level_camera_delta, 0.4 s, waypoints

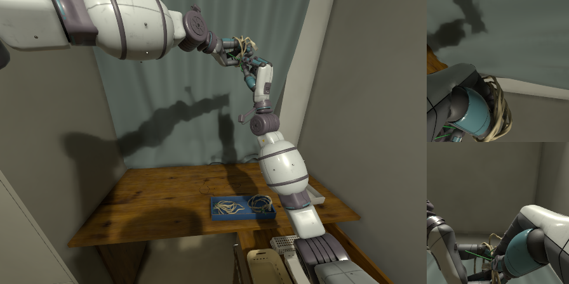R 122 -69 627, -45 -54 71, 37 -84 -40, 0, tips 20 52 153, 25 65 155, 9 56 78. L 138 -123 676, 97 -17 15, 2 -61 -79, 0, tips 17 -59 150, 30 -59 153, 4 -66 155. Base. Head 0 23. Camera 770, 0 39 92, 100 0 0

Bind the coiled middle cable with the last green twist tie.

R500501499499497502500t505531487i506469485m500500500 L500501500500500500500t508481491i498516492m502511494 B500500500
